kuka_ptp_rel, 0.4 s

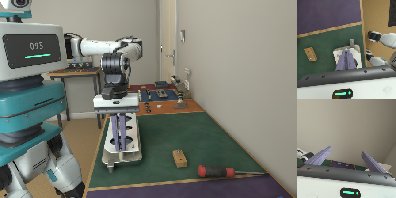R joints 40 53 26 139 -103 83 17, 427 -273 496, 91 41 -7, 42 -90 11, 128. L joints 88 11 -94 89 88 -86 -168, 439 -7 68, 0 0 -100, -91 -41 0, 7. Torso joints 337. Base. Camera 737 -504 395, -35 89 -29, 93 36 -3

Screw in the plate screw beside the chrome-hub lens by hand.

R: PTP_REL {A1 -0.01, A2 0.00, A3 0.08, A4 0.03, A5 0.05, A6 0.03, A7 0.01}
L: PTP_REL {A1 -0.15, A2 0.01, A3 0.21, A4 -0.19, A5 0.05, A6 -0.19, A7 3.93}
L: GRIP(22.1)
